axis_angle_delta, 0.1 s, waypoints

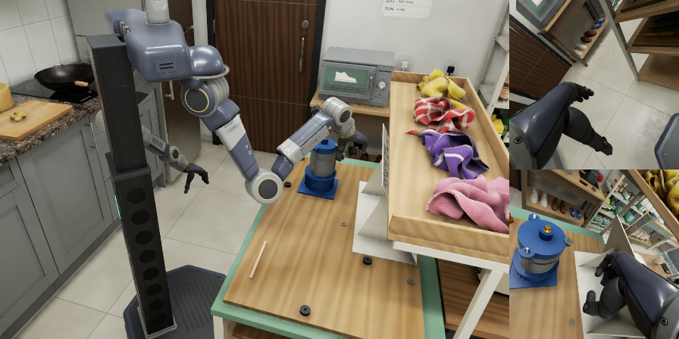R 547 -271 1024, 0 1 -100, 98 22 0, 18, tips 17 24 107, 17 70 108, 6 44 74, -10 40 66, -22 39 59. L 190 288 669, 0 0 -100, -96 -29 0, 96, tips 15 12 123, 21 -106 124, 4 -106 125, -13 -107 122, -28 -104 102. Base. Camera -230 -1092 1655, 39 75 -53, 89 -45 2

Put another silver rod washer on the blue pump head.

right position: -1.9 -3.9 -1.4; rotation: -0.02 0.03 -1.00 12.5; thumb: 0.0 -0.1 0.1; index: 0.0 0.0 0.0; middle: 0.0 0.0 0.0; ring: 0.0 0.0 0.0; little: 0.0 0.0 0.0
left position: -0.1 -0.1 0.0; rotation: 0.04 0.04 -1.00 0.8
base: 0.0 0.0 0.0
